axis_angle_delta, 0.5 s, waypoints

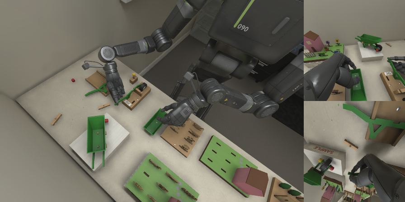R 418 -363 861, 63 77 -3, -3 -2 -100, 2, tips 16 34 124, 17 56 126, 6 46 63, -10 43 56, -22 42 51. L 389 -150 917, 1 -56 -83, -100 -1 0, 13, tips 15 -27 124, 16 -67 126, 6 -43 75, -10 -40 66, -21 -39 60. Base. Camera 649 -136 1457, -47 -13 -87, -48 87 13

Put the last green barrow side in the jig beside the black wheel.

right position: 0.0 0.0 0.0; gripper: 1.4; thumb: 0.0 -0.7 0.0; index: -0.1 1.0 -0.1; middle: 0.0 -0.1 0.3; ring: 0.0 -0.1 0.4; little: 0.0 -0.1 0.3
left position: 0.0 0.0 0.0; thumb: 0.0 0.0 0.0; index: 0.0 0.0 0.0; middle: 0.0 0.0 0.0; ring: 0.0 0.0 0.0
base: 0.0 0.0 0.0
